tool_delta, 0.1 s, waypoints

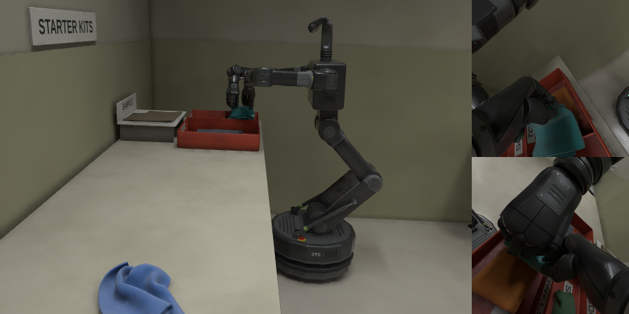R 12 454 2532, 0 100 0, -1 0 -100, 4, tips 17 31 126, 25 49 125, 4 50 127, -12 47 122, -27 49 110. L 104 453 2528, 0 100 0, -1 0 -100, 1, tips 15 -33 125, 25 -49 125, 3 -49 126, -13 -47 122, -27 -49 109. Base. Camera 602, 1 29 96, 100 -4 0

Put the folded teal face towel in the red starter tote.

R501462521500500499496t501527490i495488495m500491495r500501500l500500500 L500462521500500499499t503473490i495513494m501508496r500500500l500500500 B500500500
